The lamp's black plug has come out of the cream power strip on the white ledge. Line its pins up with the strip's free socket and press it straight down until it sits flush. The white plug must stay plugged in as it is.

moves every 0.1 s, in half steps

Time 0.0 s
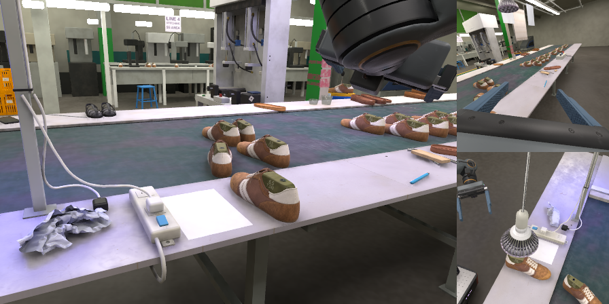C517 R567511380546526585582524448128e629460286

hold
R493502501499498499500
R483506503496496499500
R463514505492490497500
R440522508487484496500
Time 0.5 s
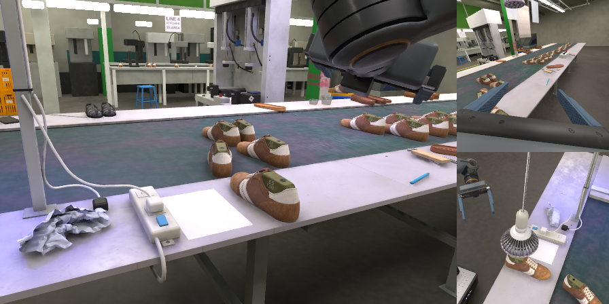C517 R563513381544528586584521450128e627459287

R419530511483478494500
R405536514480474491500
R397540514479472493500
R392542512479470493492
R394540514479468493500
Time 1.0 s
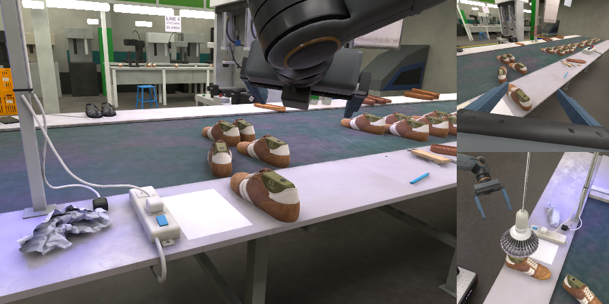C517 R537523384526541587594507468128e614458292

R391540514480468494479
R392540512480470494500
R392540512482470495488
R392540512483470497500
R392540512484470498487
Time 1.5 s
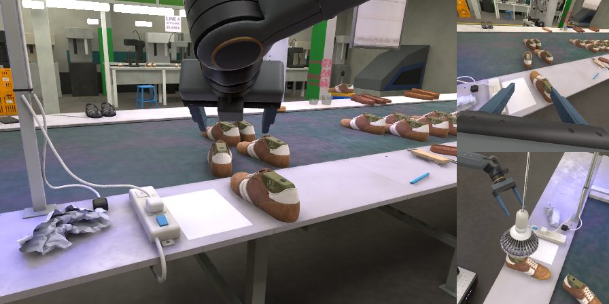C517 R505535388504556583600498496085e598458297

R392538512487470498500
R392538512487470498488
R391538511490472498500
R394538511492472500487
R394538511493474501500
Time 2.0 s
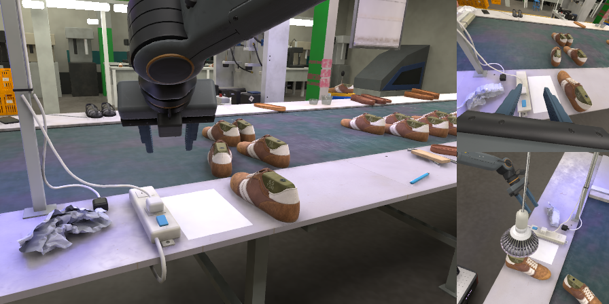C517 R477546391486564575598496522057e582461303

R395536512493476501489
R392536512496476501500
R395534512497478503500
R402532511497482503500
R414528511499486504500
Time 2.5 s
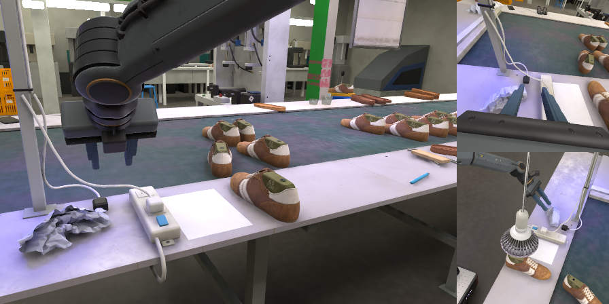C517 R452555394473567569593498538046e564468310

R433522509499490504500
R457514505500492503500
R477506502
hold
hold
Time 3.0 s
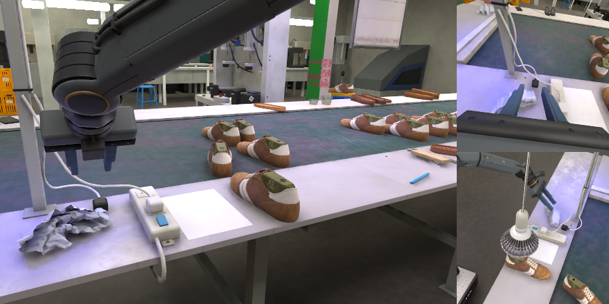C517 R441558395468567567590500543046e556473312

hold
R498502510497500500500
R493506521494500497500
R487512541489500494500
R481516558485500493500
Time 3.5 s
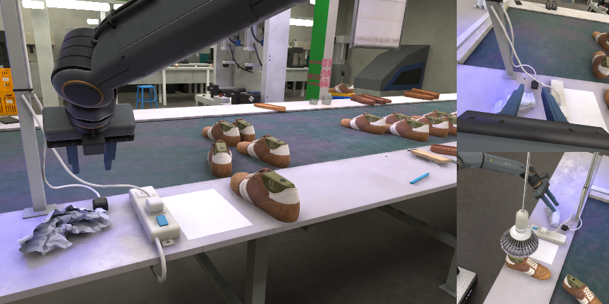C517 R440560400470571564590500543046e554475316

R476520570482502493500
R472522575480502491500
R472522577480500491500
R473522576480500491500
R473530573480502491500
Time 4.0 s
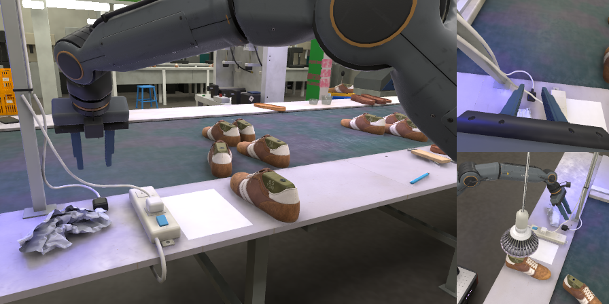C517 R432566422478585548591500541046e540491332

R473542567482502493500
R479558553490500496500
R482570539
R487576529
R493578515
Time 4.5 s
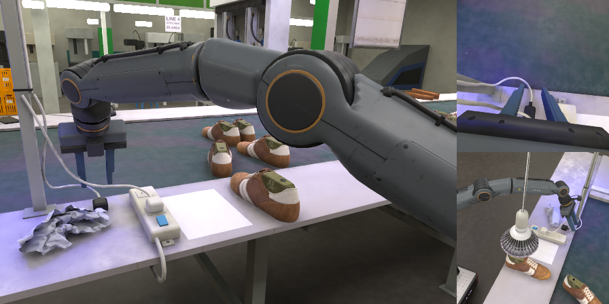C517 R428584433481589542591500541046e529514344

R506552483
R521526452
R525504445
R521504455
R515500466
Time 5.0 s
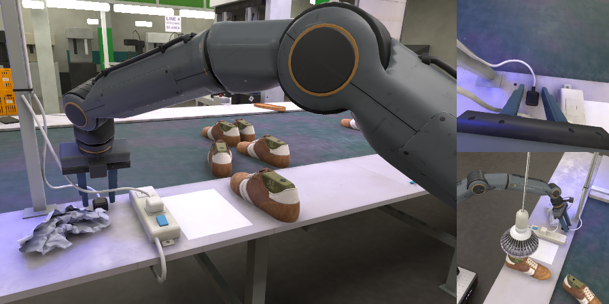C517 R432590423481588543591500541046e533503339

R512500475
R507502487
hold
hold
hold
R503506500
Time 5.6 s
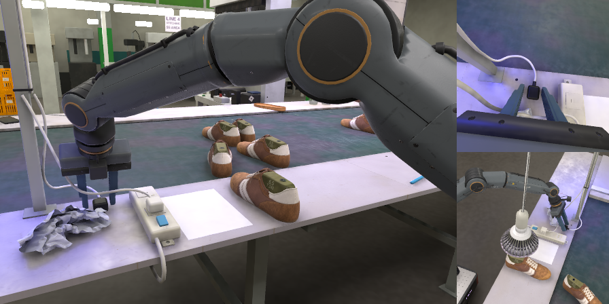C517 R433589420481588543591500541046e535500337

R501508499500498500460
R501508499500498500460
R501506501501500499460
hold
hold
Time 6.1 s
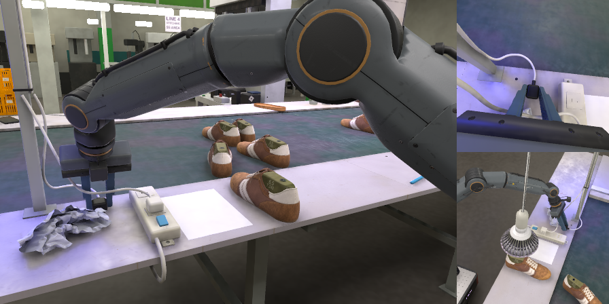C517 R433590420481589542591500541032e535500337

R500502500500498500468
R501500501
R498492507
R496480513
R490460521
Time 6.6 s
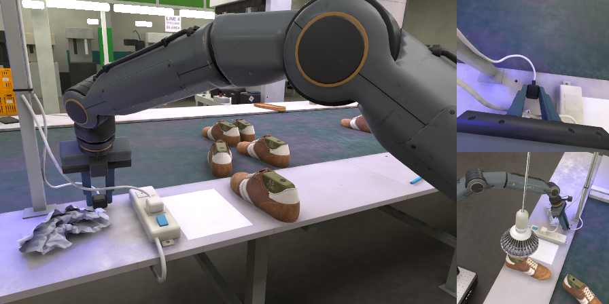C517 R433588422481589542591500542031e535500337

R490444530501500501500
R514444531
R545454526
R570474518500498500500
R582494507500496500500
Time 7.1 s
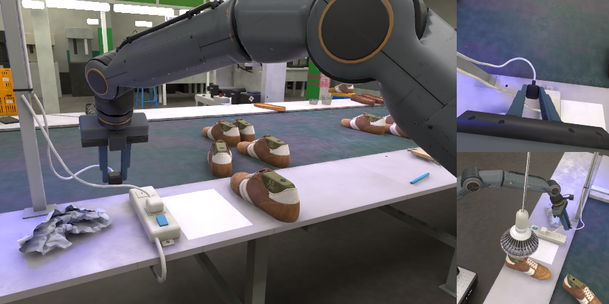C517 R442577428480588542590500543031e541495339

R581502503
R569502500499498499500
R550504499
R531502500
R514500500501498499500
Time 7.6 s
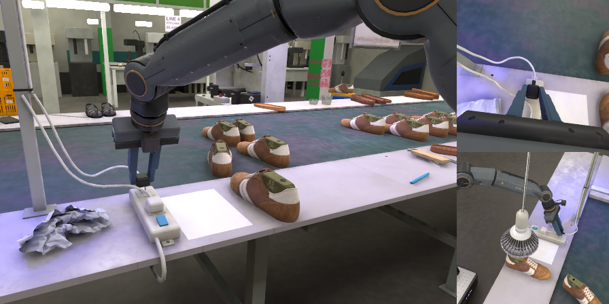C517 R456578428479588542590500544031e551484336

hold
R501498501500500500500
hold
R501500499
R503506500500502500500
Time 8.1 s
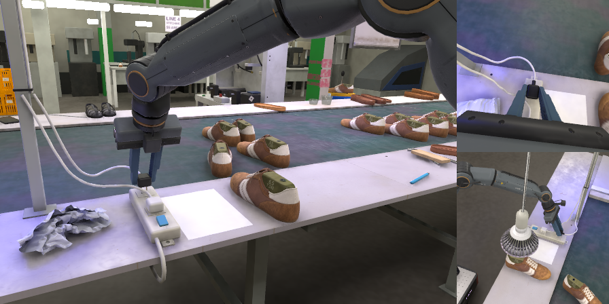C517 R457578428479588542590500544031e552484336

R503512503
R503518503500502500500
R503520500
R500522500
R500520500
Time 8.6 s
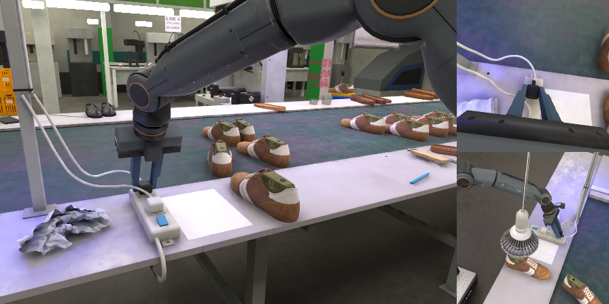C517 R457583429479588542590500543031e551485337

R501518501
R501522501
R501524501
hold
hold
R501508501
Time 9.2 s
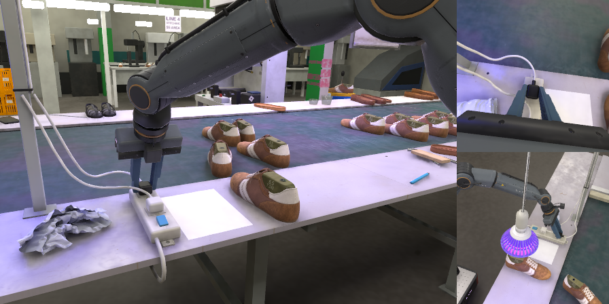C517 R457583428479588542590500543031e551485337

R501498501
R501496501
hold
hold
R500500500500500500500
hold
hold
hold
R500500500500500500515
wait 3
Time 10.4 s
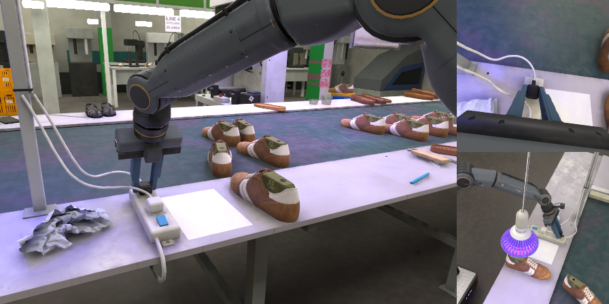C517 R457583428479588542590500543031e551485337

hold
hold
R500494500
R501482501
R503466500
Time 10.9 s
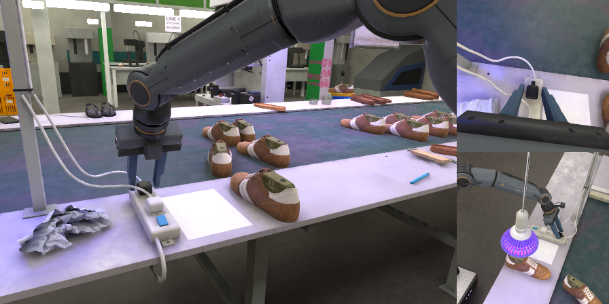C517 R457580429479588542590500543046e551485337

R504444496
R507426490503500500503
R516420482510500504500
R525420471517500509509
R532420458527500513500
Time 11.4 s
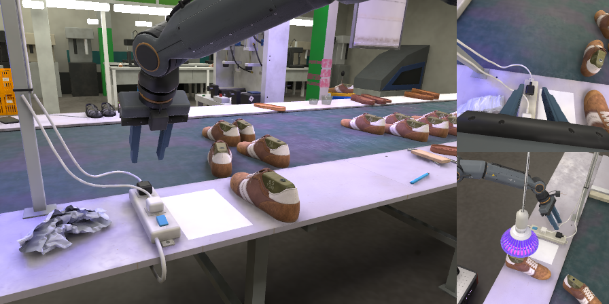C517 R461563425476584548590500543047e560476329

R535426452529498513511
R536434454527498513500
R529446461522500512500
R519464473515500507500
R510480485508500503500
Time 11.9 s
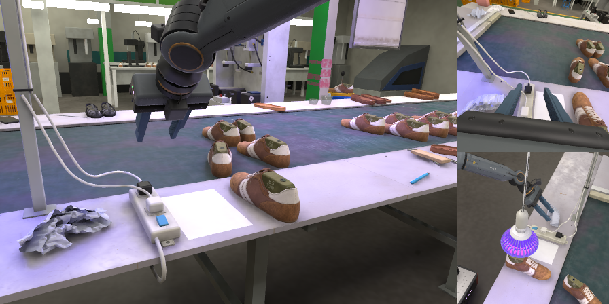C517 R469546414467567566589500545058e577464313

hold
R501498499500500500503
hold
hold
hold
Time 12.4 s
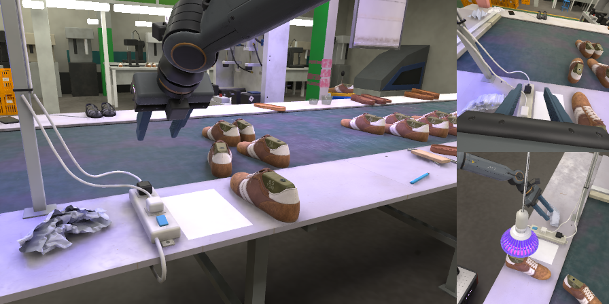C517 R469546413467567566590500545061e578463312

R500498500500500500503
hold
hold
hold
hold
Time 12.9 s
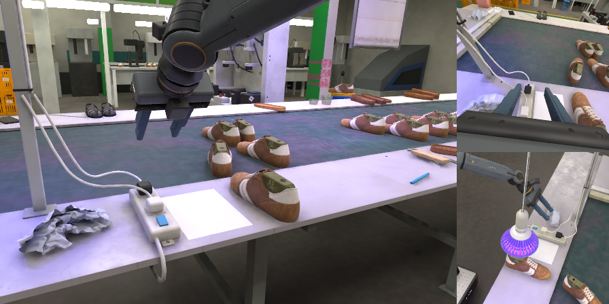C517 R469545413467567566590500545061e578463312

hold
hold
hold
hold
hold
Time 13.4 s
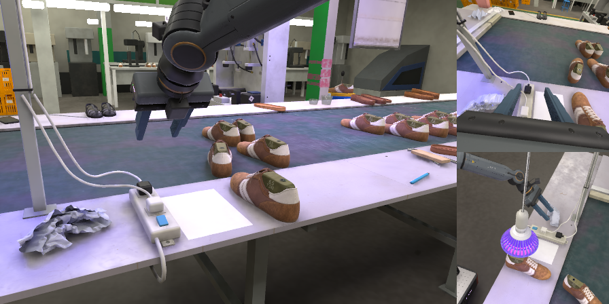C517 R469545413467567566590500545061e578463312

done
